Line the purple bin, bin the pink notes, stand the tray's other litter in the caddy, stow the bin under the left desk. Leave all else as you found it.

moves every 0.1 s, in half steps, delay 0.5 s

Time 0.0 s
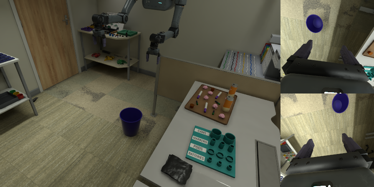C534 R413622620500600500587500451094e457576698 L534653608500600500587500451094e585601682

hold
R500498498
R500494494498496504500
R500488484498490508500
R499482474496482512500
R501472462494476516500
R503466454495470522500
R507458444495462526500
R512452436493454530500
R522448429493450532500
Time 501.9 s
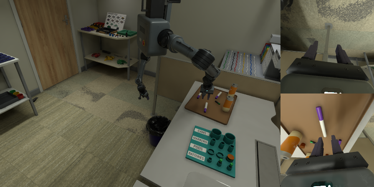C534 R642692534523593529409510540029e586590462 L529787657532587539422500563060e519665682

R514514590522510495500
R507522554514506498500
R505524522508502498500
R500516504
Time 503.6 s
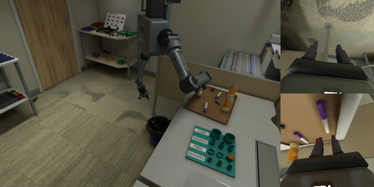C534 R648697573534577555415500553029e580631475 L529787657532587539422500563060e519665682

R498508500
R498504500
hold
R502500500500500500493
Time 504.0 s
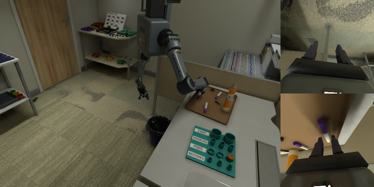C534 R647709572533577555415500552029e578635477 L528787657532587539422500563060e519665682

hold
hold
R498500500500500500493
hold
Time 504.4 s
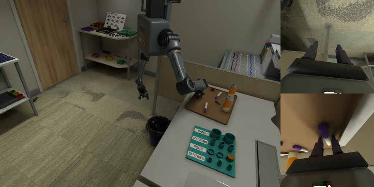C534 R647711572533577555415500552029e577636478 L528787657532587539422500563060e519665682

R500500500500500500493
hold
hold
hold
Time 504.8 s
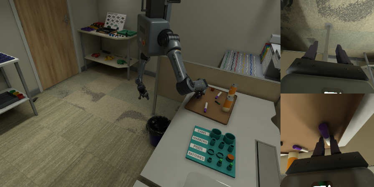C534 R647711572533577555415500552017e577636478 L529787657532587539422500563060e519665682

hold
R500456492494500502500
R500412482488496502500
R501398470480494504500
R501404458474492509500
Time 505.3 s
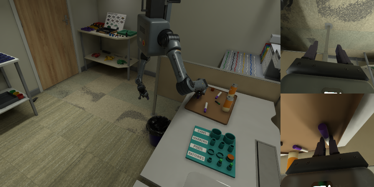C534 R647711572533577555415500552017e577636478 L529787657532587539422500563060e519665682

R499416438468490509500
R498432420466490509500
R500450404466490511500
R499466394464490511500e524432483
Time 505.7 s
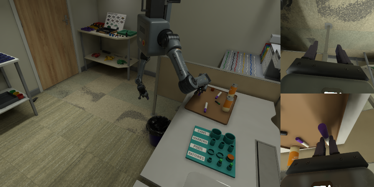C534 R647697568531582549414502550017e582627473 L529788656532587539422500563060e519665682

R499480388466490509500e514426482
R501488384468492509500e502430480
R501494384470492509500e496442484
R501496386470492509500e494456488
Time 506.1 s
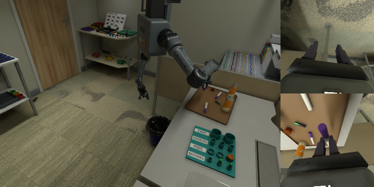C534 R646682552522593530410508543017e591613470 L529787657532587539422500563060e519665682

R501498386470492509500
R499500388470492507500
R499500388470492507500
R501498388470492507500
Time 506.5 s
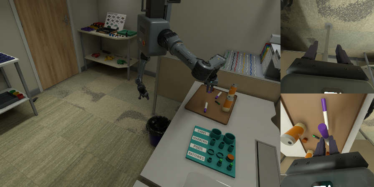C534 R646678527514599508407511534017e592598466 L529787657532587539422500563060e519665682

R502498398474492507500
R502498412478494507500
R500498428480496504500
R501500452486496502500
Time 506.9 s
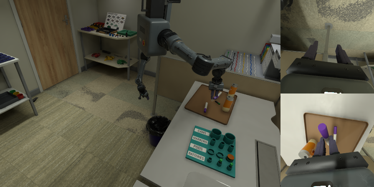C534 R646678502509599487404512526017e590591464 L529787657532587539422500563060e519665682

R499500472492498502500
R500500480494498502500
R502500482496498500500
R502500480496498500500
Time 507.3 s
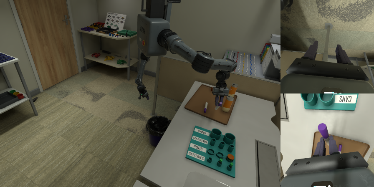C534 R647678482505595470402511519017e589588463 L529787656532587539422500563060e519665682

R502498480494498500500
R502498480494500502500
R500500480494500502500
R502500480494498500500
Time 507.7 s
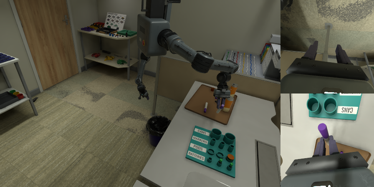C534 R647678477504594466402511517017e588587463 L529787657532587539422500563060e519665682

R502498480494498500500
R499498478494498502500
R499500472494498502500
R501500468492498502500
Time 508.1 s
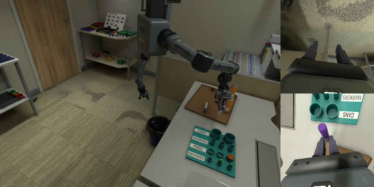C534 R647678472504592462402510515017e588587463 L529787657532587539422500563060e519665682

R501498466492498502500
R499498468492498502500
R499498468490498502500
R501498468490498502500
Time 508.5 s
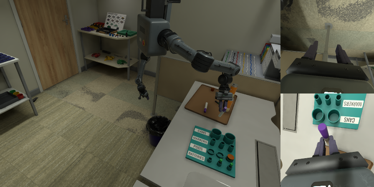C534 R647677467503591458401510513017e588587462 L529787657532587539422500563060e519665682

R501498452488496504500
R502498420480494504500
R503496396474492507500
R503496388472492507500
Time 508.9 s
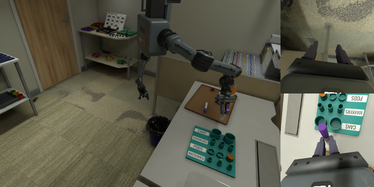C534 R647677460503588452401509511017e588586462 L529787657532587539422500563060e519665682

R503500388470492507500
R503504390470490507500
R502510408474492507500e502514500
R501520442484494504500e504518502
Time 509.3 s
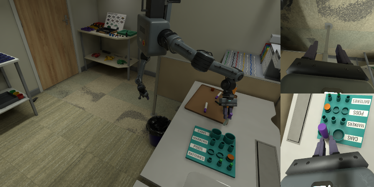C534 R647677444501580440400506506017e587586462 L529787657532587539422500563060e519665682

R503524474492496500500e506514502
R502518492e508508504
R500508500e508500502
Re508496502
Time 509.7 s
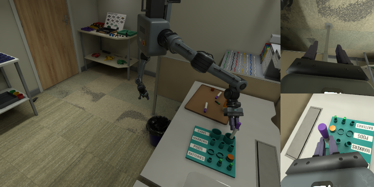C534 R648677420501566425400501500017e587588462 L529787657532587539422500563060e519665681

Re504498502
Re504498502
Re508494502
Re506496502
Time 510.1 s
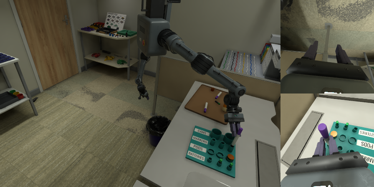C534 R648681417502564423400500498017e589590463 L529787657532587539422500563060e519665682

Re506496502
R500500500
hold
hold
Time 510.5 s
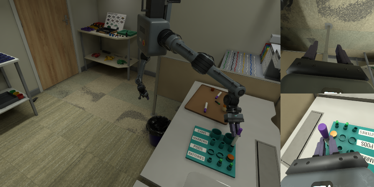C534 R648681417502564423400501498017e589589463 L528787657532587539422500563060e519665682

hold
R502506498
R506512498502500502500
R504518500
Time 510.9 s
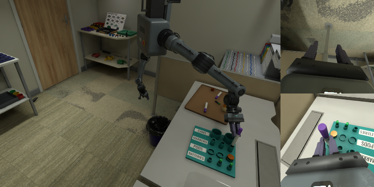C534 R648681417502564423400501498017e589589463 L529787657532587539422500563060e519665682

R502522500
R500530500
R500536500
R500540500
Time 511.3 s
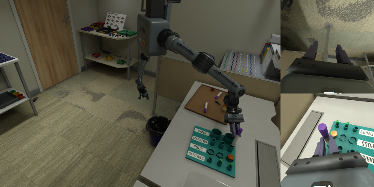C534 R648683417501564423400500498017e591589464 L528787657532587539422500563060e519665682

R500538502
R500526500
R500516500
hold
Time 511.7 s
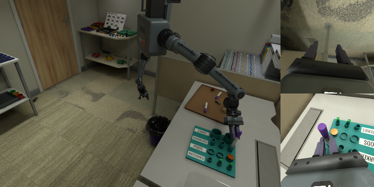C534 R648689417501564424400499498017e594592466 L528787657532587539422500563060e519665682

hold
hold
R500500500500500500511
hold
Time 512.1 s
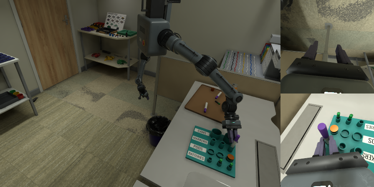C534 R648695417501565424400499498017e597595467 L528787657532587539422500563060e519665682

hold
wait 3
R500476500
R500430500
R502402508502502498512
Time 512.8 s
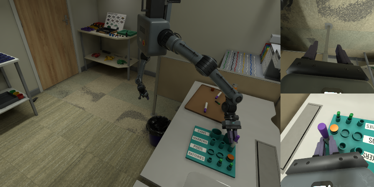C534 R648695417501565424400500498021e597595467 L529787657532587539422500563060e519665682

R507400524506504498500
R515426552512506496500
R524462585518510494500
R524488587518510494500
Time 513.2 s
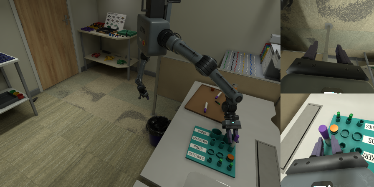C534 R648691417501565424400499498028e593592465 L529787657532587539422500563060e519665682

R518498564514508496500
R511502540510506498500
R509502532508504498500
R509502534508504498500e514492508 Le500500500
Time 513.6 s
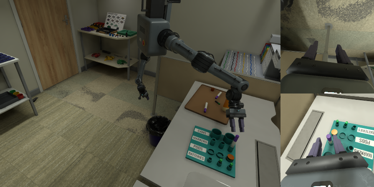C534 R650674423501568427400502500040e588587463 L528788656532587539422500563060e519665681

R509500536508504498500e520488508
R511498538508504496500e520484508
R515500558512506496500e526480513 Le498500496
R524502587520510494500e539478521
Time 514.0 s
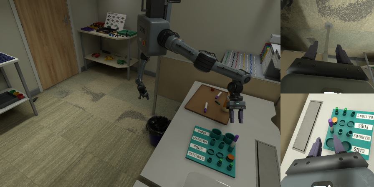C534 R654673437500576435400505506040e592588464 L529787657532587539422500563060e519665682

R531502607524512491500e539482525
R531504611524512491500e539486527
R529504611526512491500
R531502611526512491500
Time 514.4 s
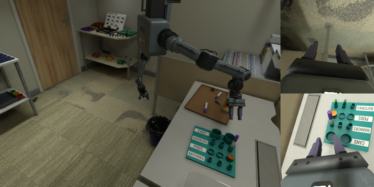C534 R656673446500580440401508510040e597584467 L529787657532587539422500563060e519665681

R531504609526512491500e531486525
R531504609526510491500
R531500611524510491500
R531500611524512491500
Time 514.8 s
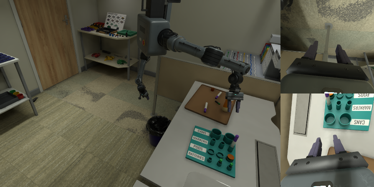C534 R663674469501589455403511520040e605581472 L529788657532587539422500563060e519665682

R533502611526512491500
R533502609526512491500
R531502609526512491500e527494529
R531500611526510491500e525500527
